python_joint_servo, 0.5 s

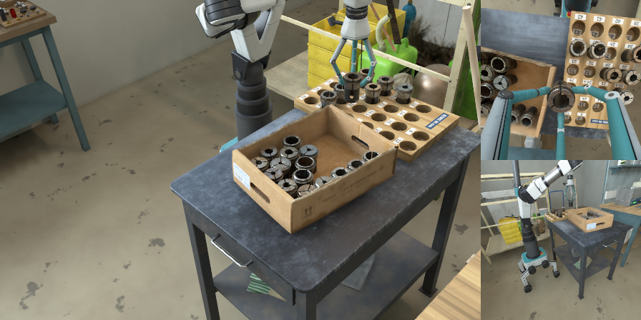R joints 133 34 -103 113 117 -86 10, 544 -81 990, 1 -1 -100, 43 90 0, 50, tips 0 -31 199, 27 16 199, -28 16 199. Torso joints 224. Base. Camera 1325 -1201 1771, -60 50 -62, 68 73 -8
arm.servo_j([2.329, 0.599, -1.798, 1.977, 2.049, -1.505, 0.178])
arm.gripper.move(0.050)
arm.move_thumb(0.000, -0.031, 0.199)
arm.move_index(0.027, 0.016, 0.199)
arm.move_middle(-0.028, 0.016, 0.199)
torso.move(0.224)
base.move(0.000, 0.000, 0.000)

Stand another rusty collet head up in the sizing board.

arm.servo_j([2.342, 0.539, -1.803, 2.088, 2.069, -1.410, 0.436])
arm.gripper.move(0.036)
arm.move_thumb(0.000, -0.011, 0.194)
arm.move_index(0.002, 0.001, 0.191)
arm.move_middle(-0.002, 0.001, 0.191)
